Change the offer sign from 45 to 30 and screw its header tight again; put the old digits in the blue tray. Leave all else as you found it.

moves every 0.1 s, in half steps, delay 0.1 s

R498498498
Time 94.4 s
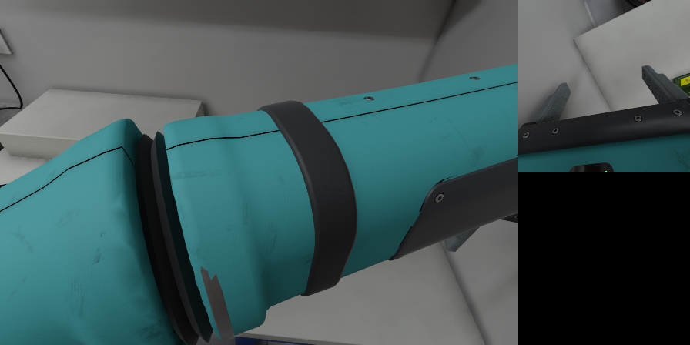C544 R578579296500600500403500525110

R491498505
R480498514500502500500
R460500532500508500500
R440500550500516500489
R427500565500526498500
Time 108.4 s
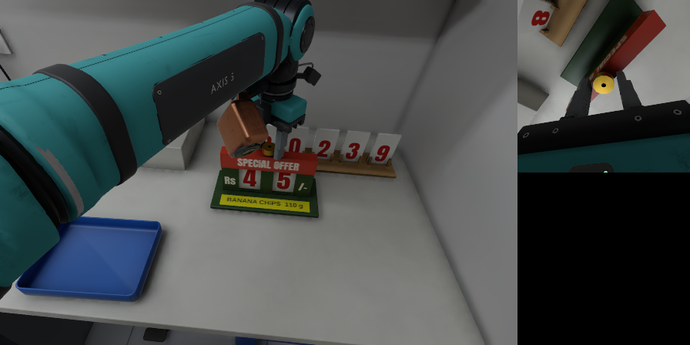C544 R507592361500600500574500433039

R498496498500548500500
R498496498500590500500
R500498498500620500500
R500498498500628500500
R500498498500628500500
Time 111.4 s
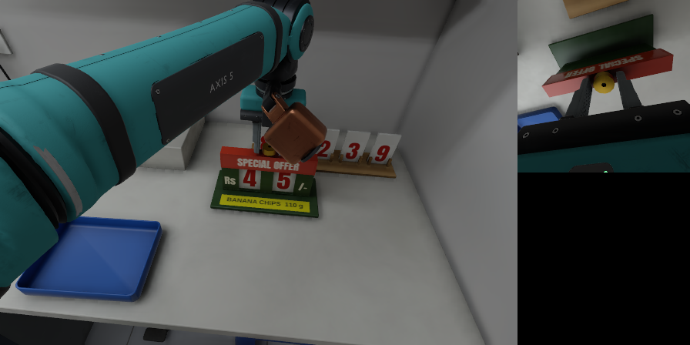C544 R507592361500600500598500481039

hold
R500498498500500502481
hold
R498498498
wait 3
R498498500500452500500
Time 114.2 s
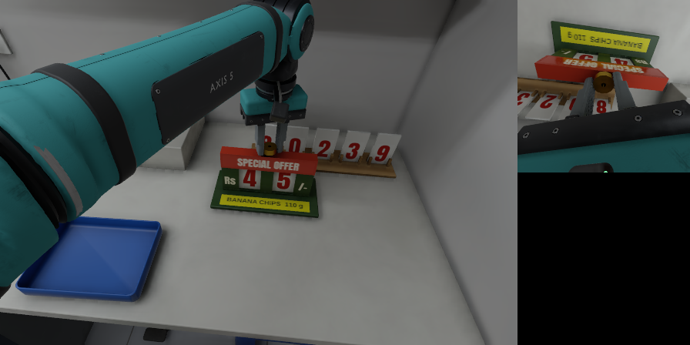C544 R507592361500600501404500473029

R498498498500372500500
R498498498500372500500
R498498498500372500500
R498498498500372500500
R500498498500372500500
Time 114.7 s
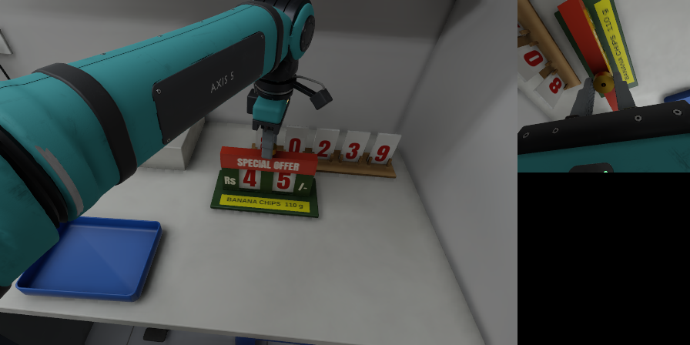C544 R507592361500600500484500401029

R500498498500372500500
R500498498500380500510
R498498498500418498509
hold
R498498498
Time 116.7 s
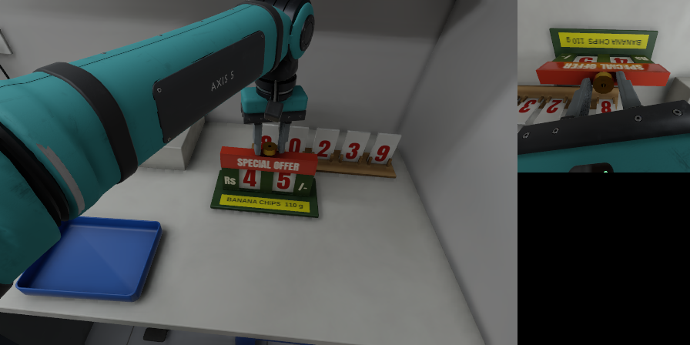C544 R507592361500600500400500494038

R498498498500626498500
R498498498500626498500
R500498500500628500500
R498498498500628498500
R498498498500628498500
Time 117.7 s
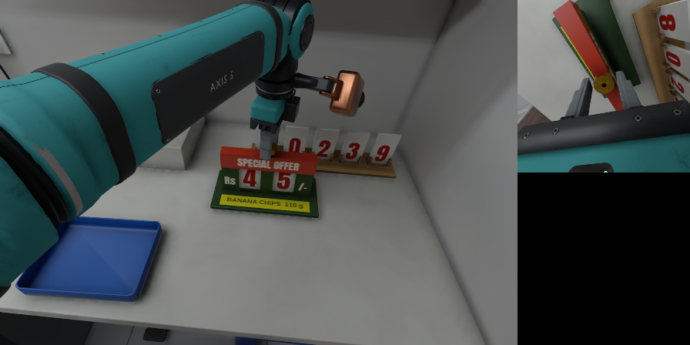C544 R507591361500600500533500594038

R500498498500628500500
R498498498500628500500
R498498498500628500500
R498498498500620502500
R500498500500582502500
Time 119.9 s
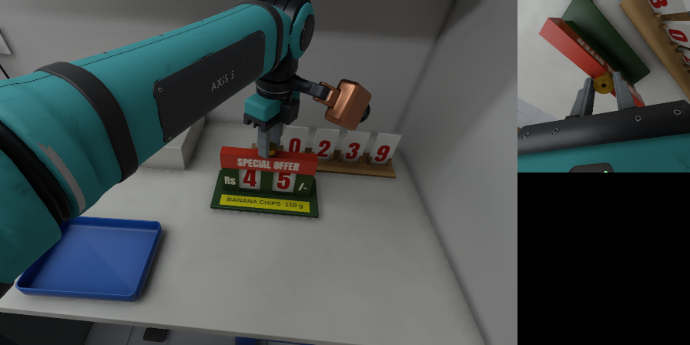C544 R507592361500600500552501585029

R498498498500372500500
R498498498500372500500
R498498498500372500500
R498498498500372500500
R498498498500372500500
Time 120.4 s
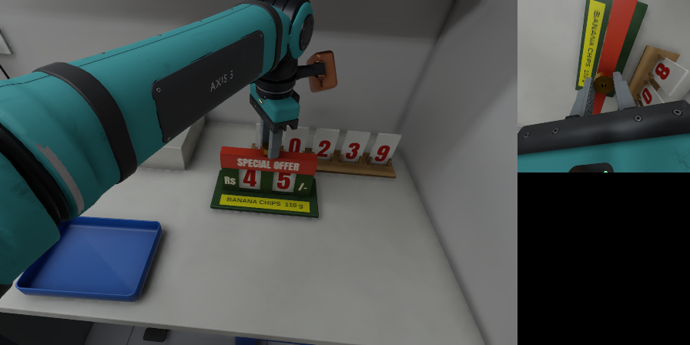C544 R507591361500600500453501588029

R498498498500372500500
R498498498500372500500
R498498498500372500500
R498498498500374500500
R498498498500374500500
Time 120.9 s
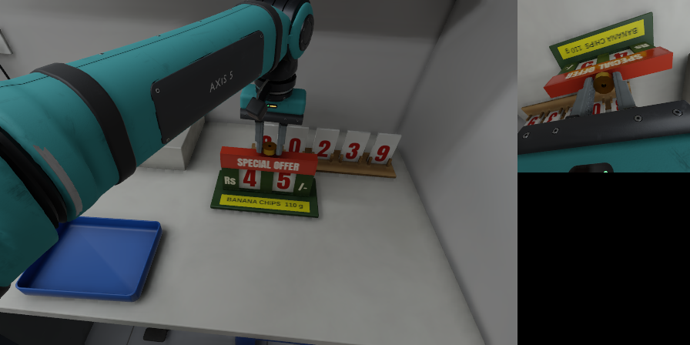C544 R507591361500600500401500514029

R498498498500372500500
R498498498500372500500
R498498498500372500500
R498498498500372500500
R498498498500372500500
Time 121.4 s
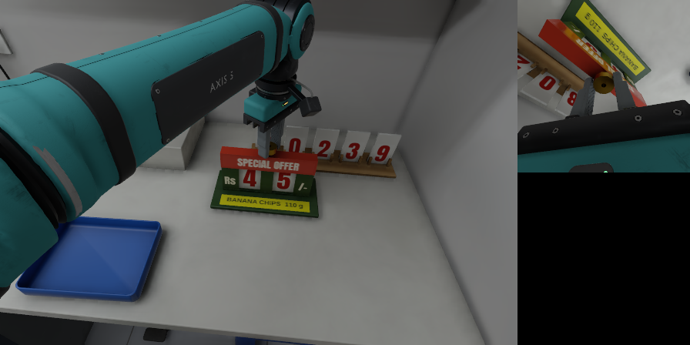C544 R508591361500600501446500416029

R498498498500372500500
R498498498500372500500
R498498498500372500500
R498498498500380500510
R498498498500418500509
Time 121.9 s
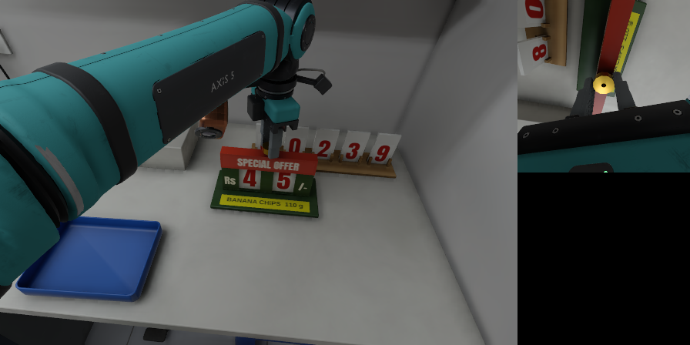C544 R508591361500600500545500411029

hold
hold
R498498498500508498500
R498498498500546500500
R498498498500588500500
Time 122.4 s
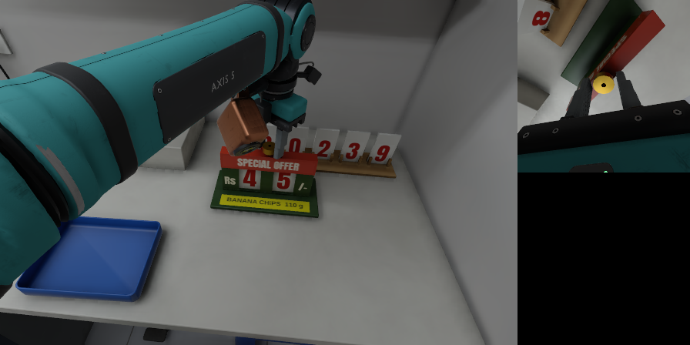C544 R507591361500600500573500432038

R500498500500618500500
R500498500500624500500
R498498498500626500500
R498498498500626500500
R498496498502626500500
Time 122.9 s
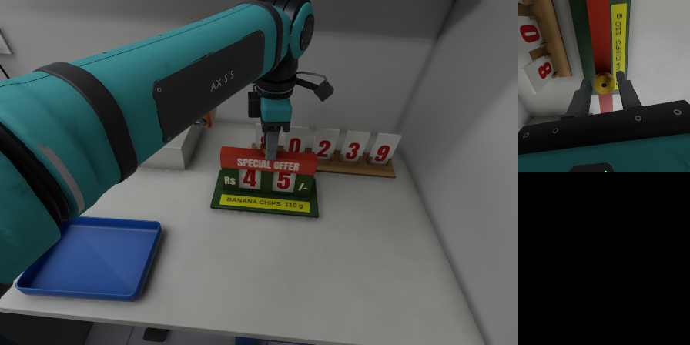C544 R507591361500600500497500400038

R498496498502624500500
R498498498502624500500
R498498498500624500500
R500498498500626500500
R500498498502626498500
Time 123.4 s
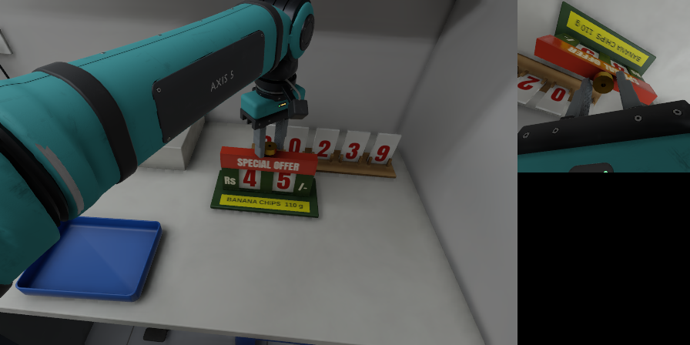C544 R507591361500600500413500450038

R498498498502626498500
R498498498502624498500
R498498498500624500500
R498498498500624500500
R498498498500626500500
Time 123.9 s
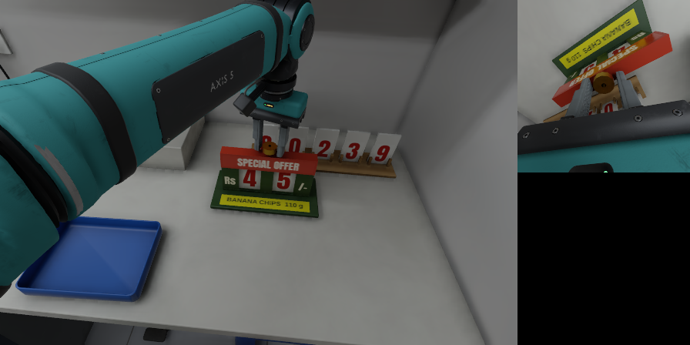C544 R507591361500600500412500548038

R498496498500626498500
R500498498500624498500
R498498500500624498500
R498498500500624500500
R498498498498626500500
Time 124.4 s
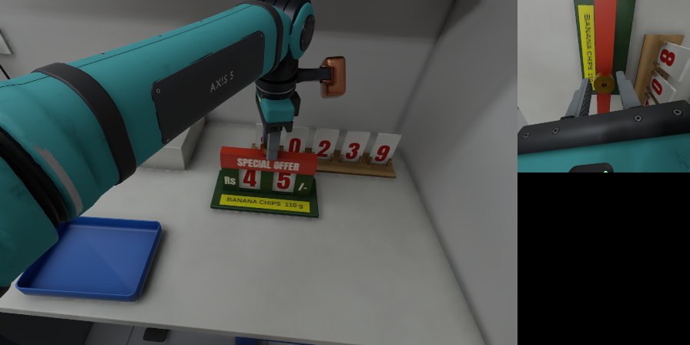C544 R508591361500600500494500600038

R500498498498626500500
R500498498498624500500
R498498498500624500500
R498498498500624500500
R498498498500626500500
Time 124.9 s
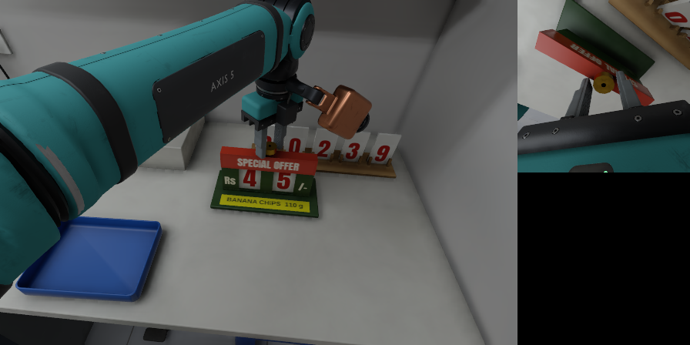C544 R508591361500600500582500558038

R498498500500618500500
R498498500500580500500
hold
R500496498500508502500
R500498498500500502481
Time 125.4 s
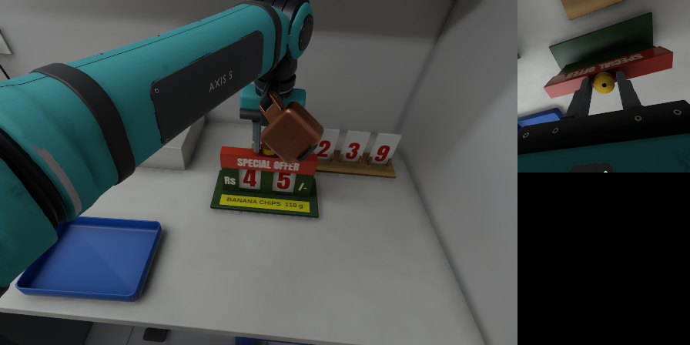C544 R507591361500600500599500485038

hold
R498498498
hold
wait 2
R498498498500456500500
R498498498500410500500
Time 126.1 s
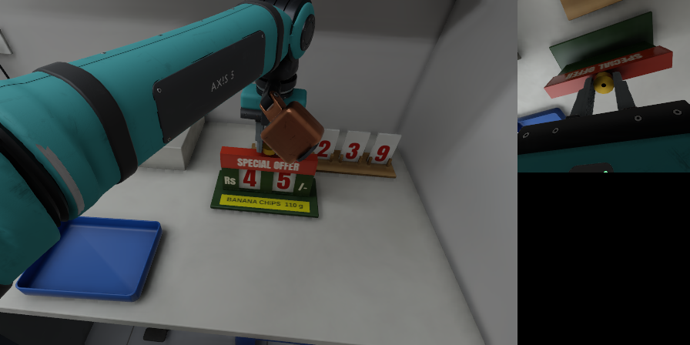C544 R507591361500600500599500485028

R498496498500380500500
R498496498500376500500
R498496498500378500500
R498496498500378500500
R498496498500378500500
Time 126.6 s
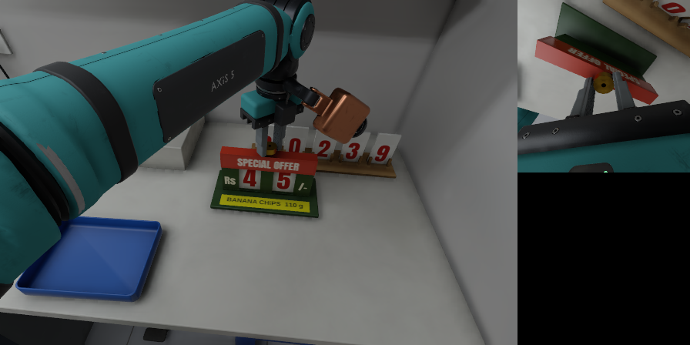C544 R507591361500600500576500565028

R498496498500376500500
R498496498500376500500
R498496498500376500500
R498494498500376500500
R498494498500376500500
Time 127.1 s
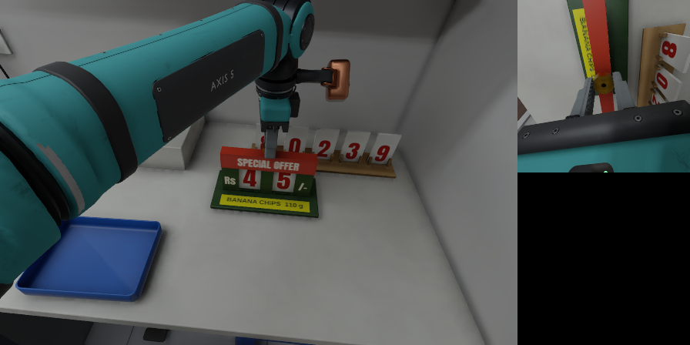C544 R507591361500600500487500599028

R498494498500376500500
R498494498500378500500
R498494498500378500500
R498494498500376500500
R498494498500376500500
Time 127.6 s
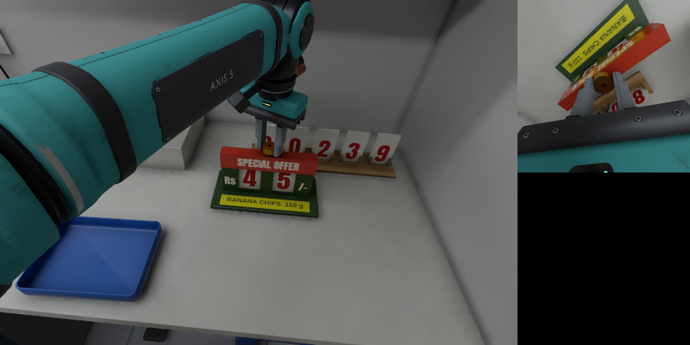C544 R507591361500600500409500543028

R498494498500376500500
R498494498500378500500
R498492498500378500500
R498492498500376500500
R498492498500376500500
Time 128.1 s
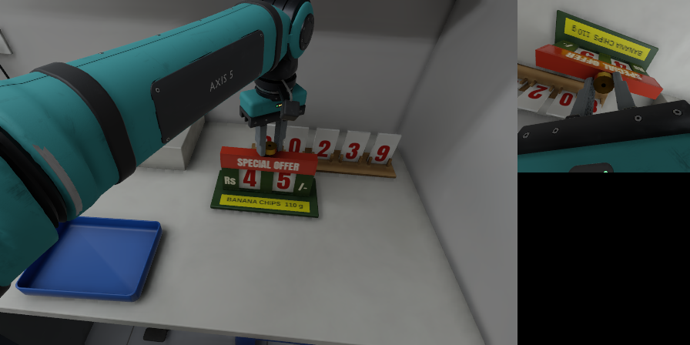C544 R508591361500600500415500447028

R498492498500376500500
R498492498500384500500
R498492498500422500500
R498494498500464500500
hold
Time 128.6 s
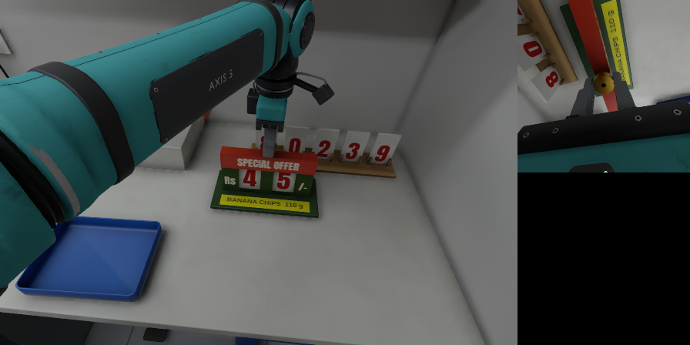C544 R507590361500600501491501400028

hold
hold
R498484498
R498472498
R497464488
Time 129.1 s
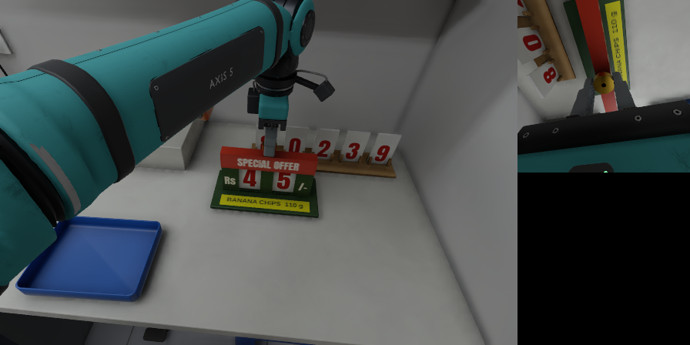C544 R507589361500600501495501400028

R497470474
R495492449
R494518429
R491542411498502500500
R490556404
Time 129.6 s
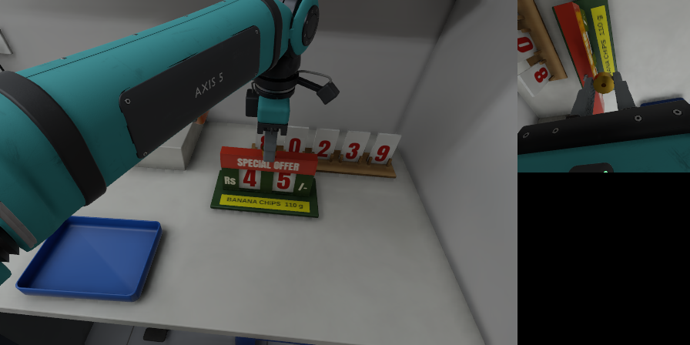C544 R507588351500600501495501400028

R490566402
R490570402500502500500
R490572404500504500500
R492576409
R491578415
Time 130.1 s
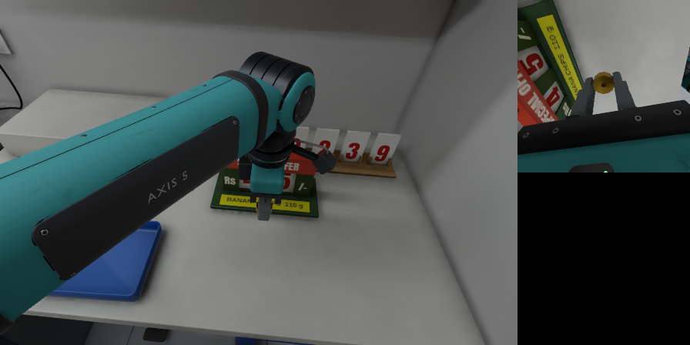C544 R505604329500600501493501400028

R492578421498502500500
R494568439
R496556461
R498542484
R499532494500500500516
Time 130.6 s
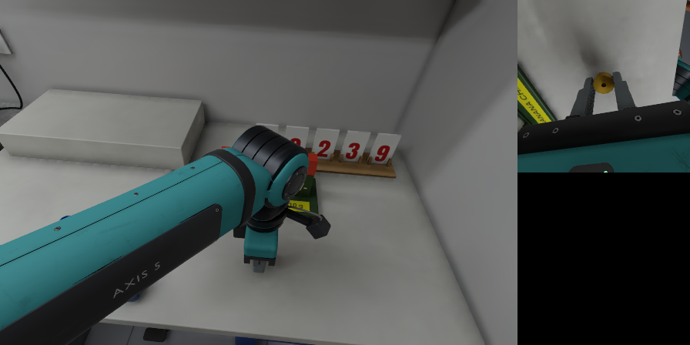C544 R503620315500600500491500400028

R500518498
R500506498
hold
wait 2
R500484498
R500468500
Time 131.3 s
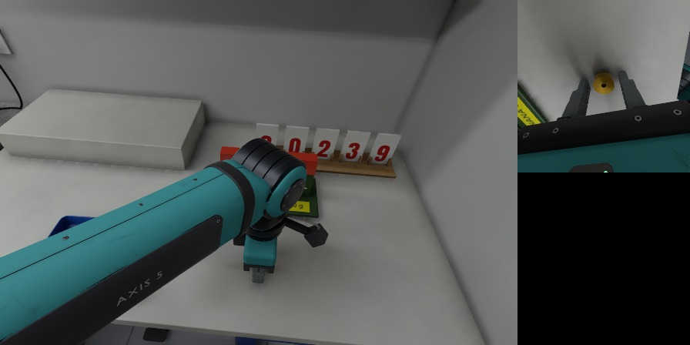C544 R503624315500600500491500400044

R501448510
R502434522
R503420543
R506412561
R506408573
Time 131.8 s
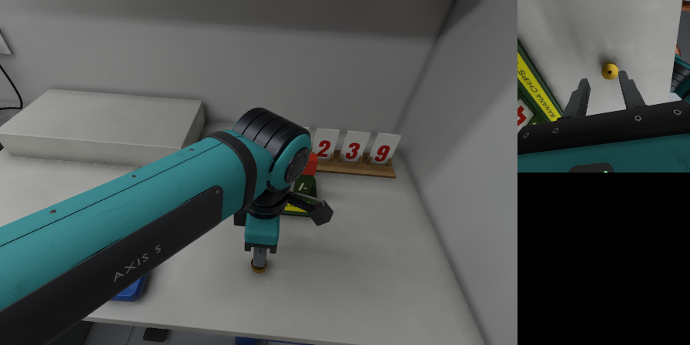C544 R504612319500600500491500400044

R508410579
R507414583
R507420589
R508428595
R507438599
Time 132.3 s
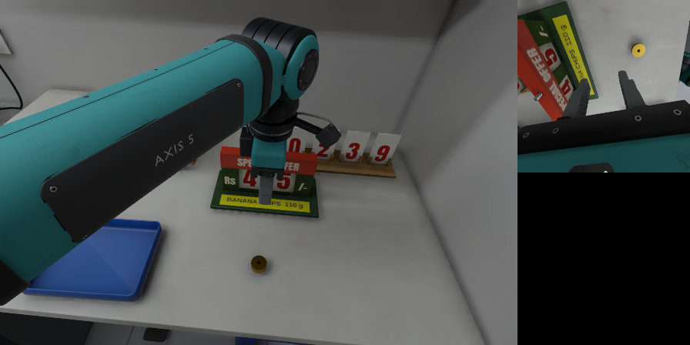C544 R505592338500600500491500400044

R508464597
R507490587
R505510565
R502518542
R500514518
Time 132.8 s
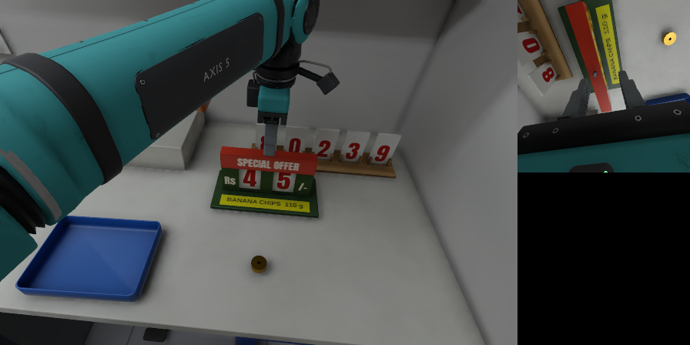C544 R507585359500600499491499400044

hold
hold
hold
R500514500
R498530500
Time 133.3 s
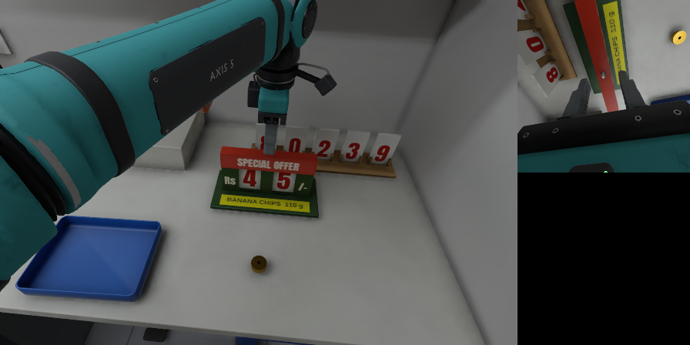C544 R507587361500600500491500400044

R498548500
R498556498
R498548498
R498534498
R498516498
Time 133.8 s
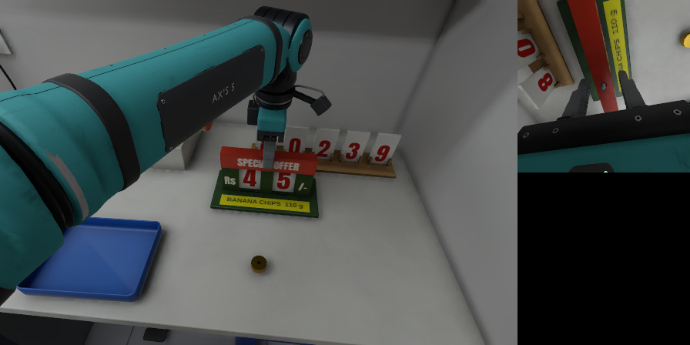C544 R507598361500600500491500400044

hold
hold
R500496498500500500470
hold
hold
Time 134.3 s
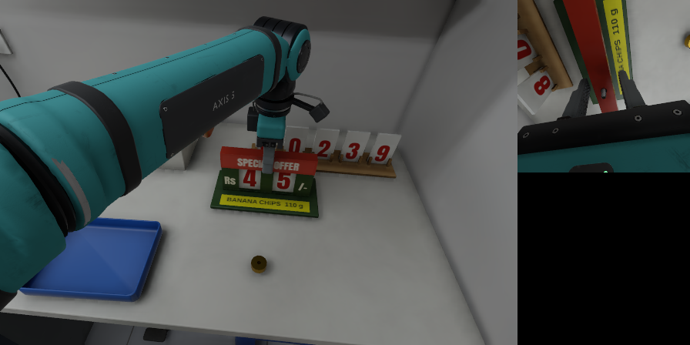C544 R507600361500600500491500400039

R498498498
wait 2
R498482498
R498462498
R498438498
R498424498
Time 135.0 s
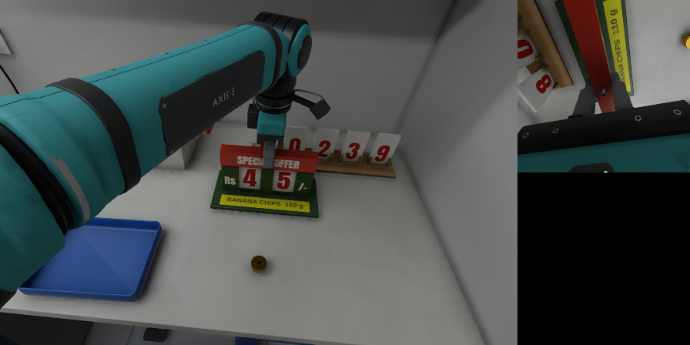C544 R507597361500600500491500400024

R498418496
R499426492
R499456476
R496494459
R494538439
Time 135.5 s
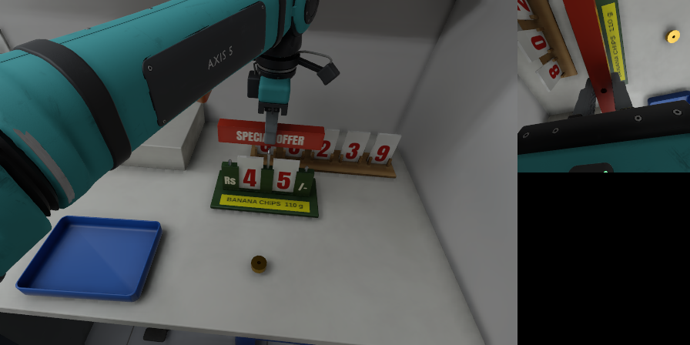C544 R507582360500600500492500400024

R492570429
R492592423
R492602425
R494606429
R493606433
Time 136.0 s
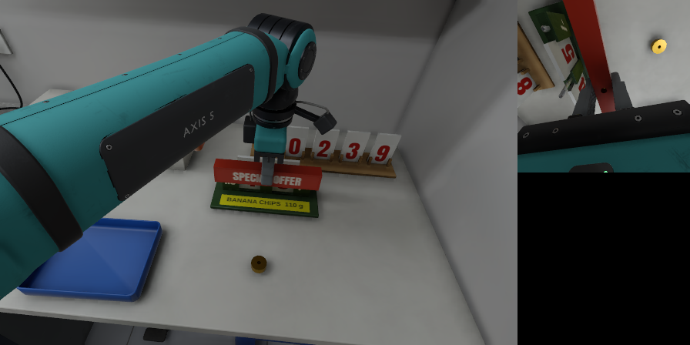C544 R506598344500600500491500400024

R494594445
R494578459
R498556478
R499538490500500500514
R498520498
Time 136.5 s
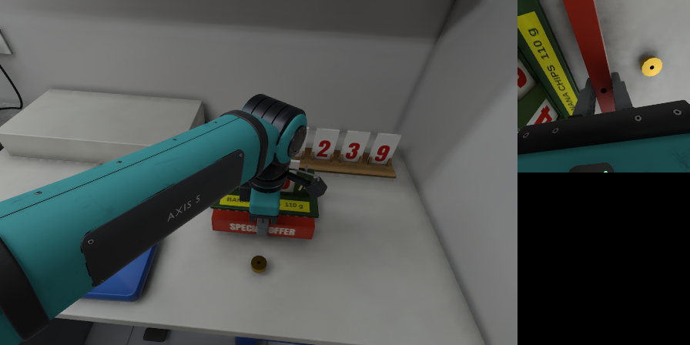C544 R505619333500600500491500400024

hold
hold
R500498498
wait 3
R498480498
R498458498
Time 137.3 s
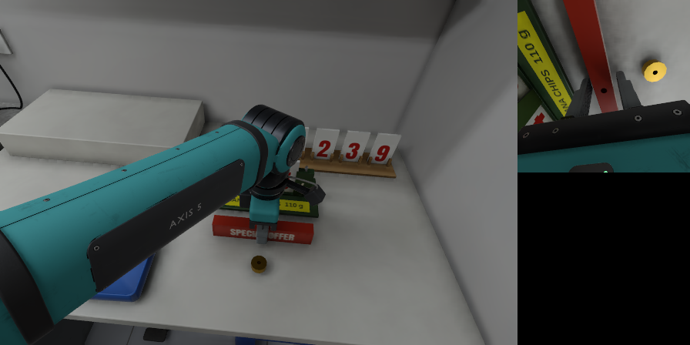C544 R505622333500600500492500400038

R498426500
R497400506500500500495
R496382520
R490380535500500500495
R485392561
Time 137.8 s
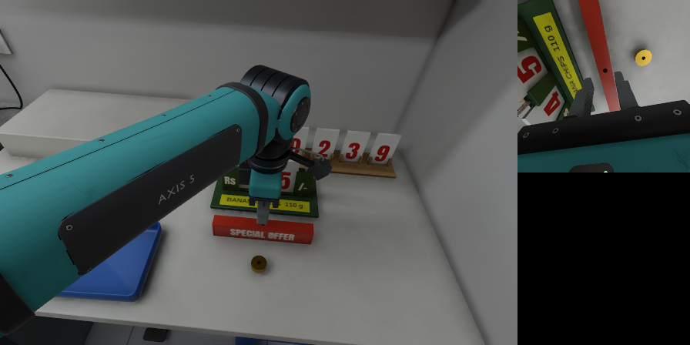C544 R505604334500600500492500400033

R479408584
R475440604
R472470610
R476496590
R483510563502500500497
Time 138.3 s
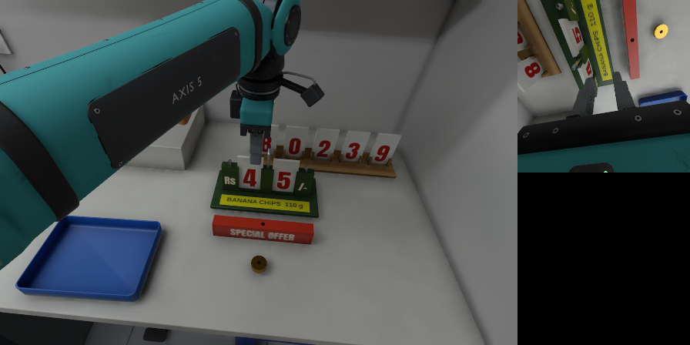C544 R500586354500600500491500400028

R491510529
hold
hold
R498498500
hold
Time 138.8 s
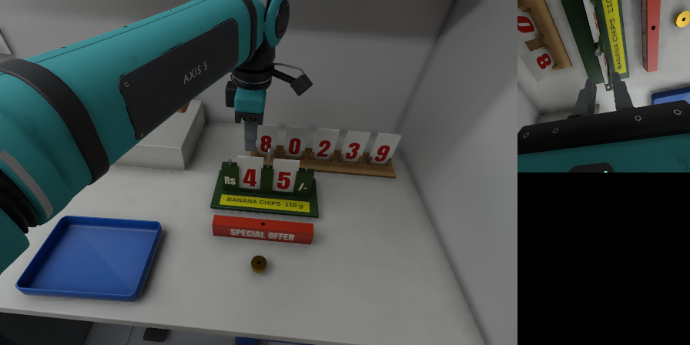C544 R498588362500600500491500400025

hold
hold
R500508498
R500520498
R498538498
R498550498
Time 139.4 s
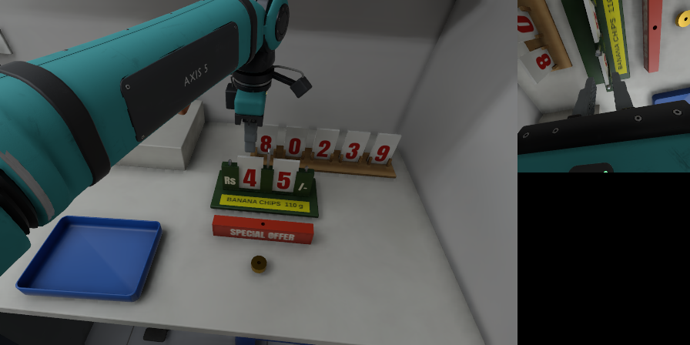C544 R498590362500600500491500400025

R498552498
R500544498
R500530498500500500500
R498520498
hold
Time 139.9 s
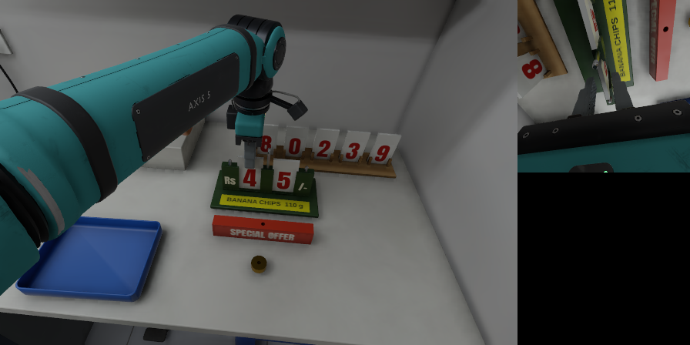C544 R498600362500600500491500400025

R498502498
hold
R500498498500500500475
hold
hold
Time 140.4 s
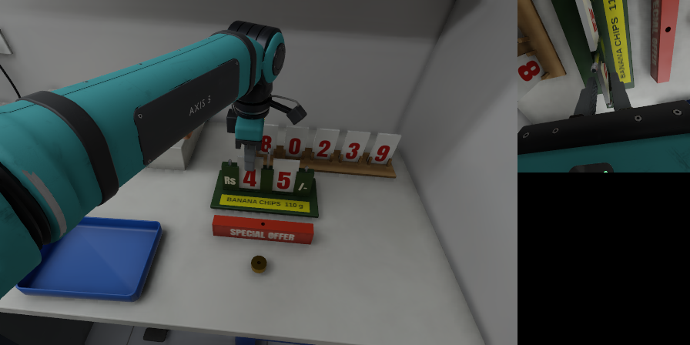C544 R498602362500600500491500400010

hold
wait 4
R498482498
R498464498
R498438498
R498420498
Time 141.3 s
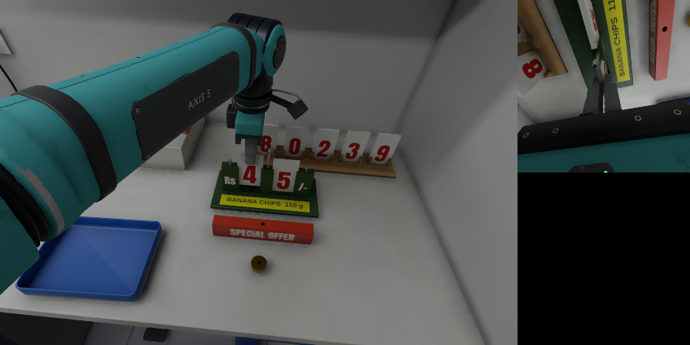C544 R498598362500600500491500400005

R498408498
R494410495
R479430488504500500500
R456452477510500501500
R428472462520500498500
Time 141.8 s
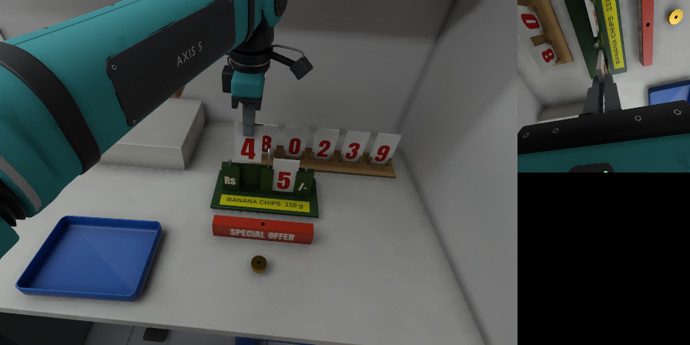C544 R496580361500600501491501400005

R409486452530498497500
R397498447537498496500
R393506446538498498500
R393512446538498498500
R393518446538498500500
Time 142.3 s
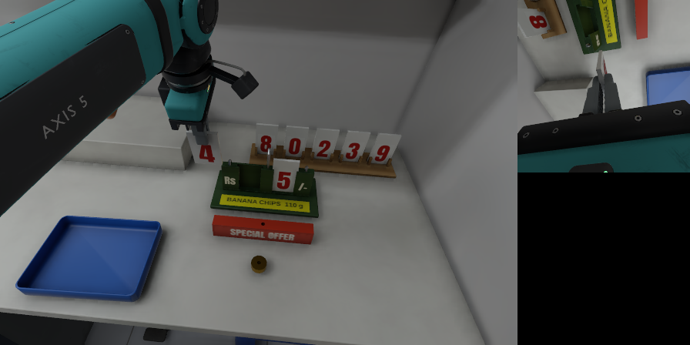C544 R474578350503597526492526404005

R393522444538498500500
R395524447538496502500
R397528445532496505500
R399530447525496509500
R411532452515496508500
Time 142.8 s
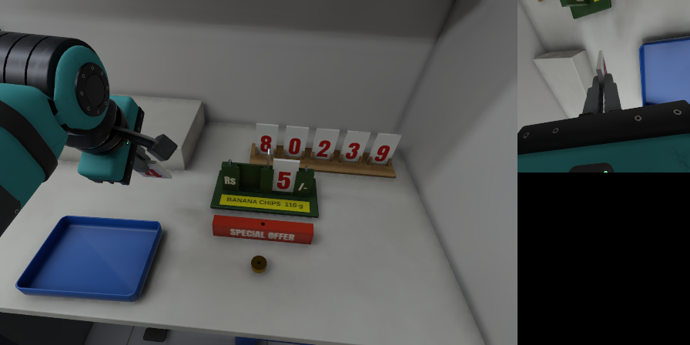C544 R450584338502586551494551414005

R426530460510496505500
R435530465506496501500
R443528470504498498500
R447528472504500496500
R452528477504500496500
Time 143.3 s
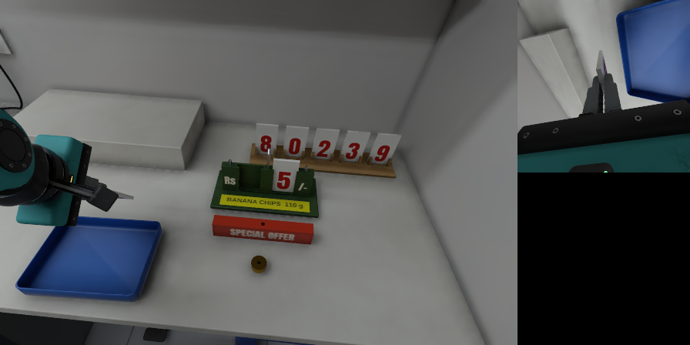C544 R434591329501582558494558418005

R454528477505500494500
R458528479504500496500
R464526482
R475518487
hold
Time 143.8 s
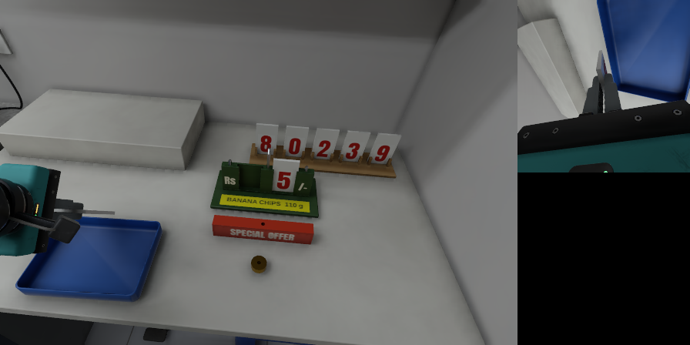C544 R425597324503580561496561421005

hold
hold
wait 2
R498500502
R498500504
hold
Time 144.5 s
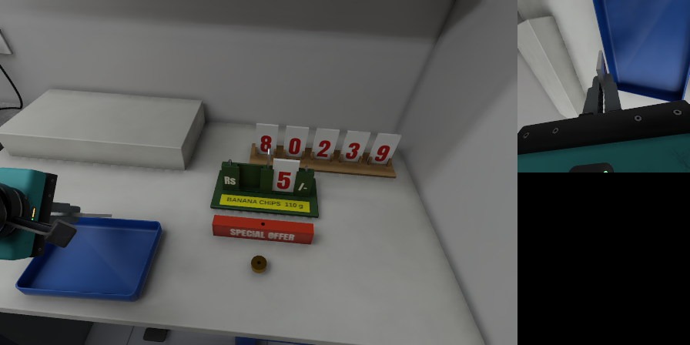C544 R424598324503580560496560420005

R498500502
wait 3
R496504500
R496512500
R496524500
R498534500
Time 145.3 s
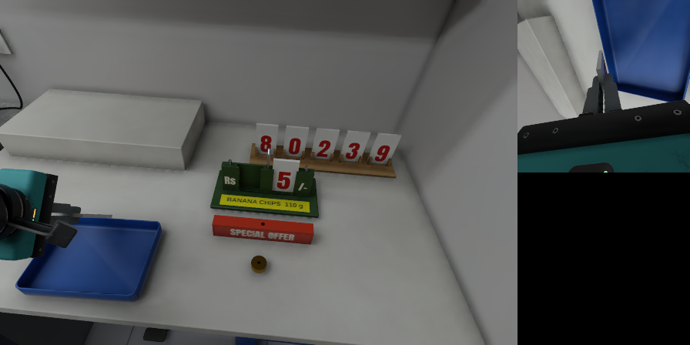C544 R424599324503580560496560420005

R496540500
R496540502
R496530502
R498522500500500500517
R498510500
